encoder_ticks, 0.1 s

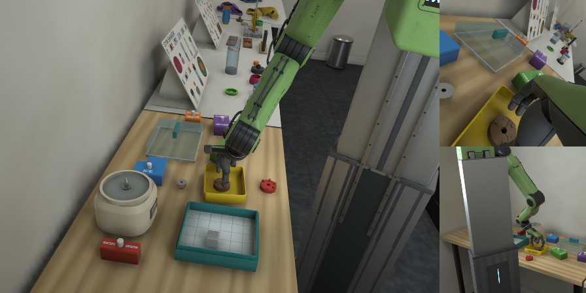R joints -36 22 94 -88 150, 59 -380 44, 0 0 -100, -78 -63 0, 53, tips 14 12 124, 24 80 126, 6 80 125, -10 43 56. Torso joints 924. Base. Camera 806 9 683, -74 -41 -54, -53 84 10
1633,2301,3115,1047,3750,53,14,12,124,24,80,126,6,80,125,-10,43,56,924,0,0,2048

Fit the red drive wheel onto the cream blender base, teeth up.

1591,2315,3203,996,3769,63,14,7,124,24,86,126,6,86,125,-10,42,62,924,0,0,2048
